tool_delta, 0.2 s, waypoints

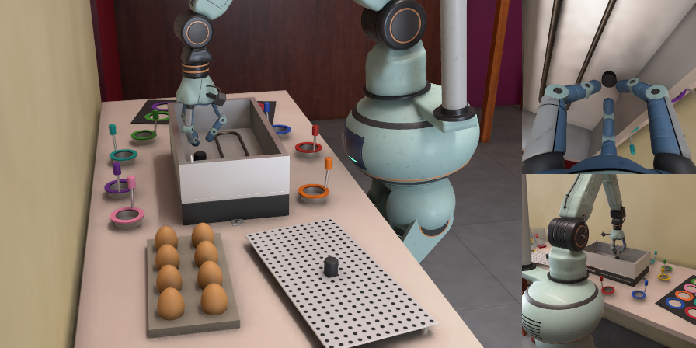R -147 539 1414, 0 100 1, -98 0 -17, 26, tips 0 -21 144, 18 10 144, -19 10 144. Base. Camera 655, 0 41 91, 100 1 0

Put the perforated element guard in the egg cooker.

R519492456500500500510t500495502i505503502m496503502 B500500500
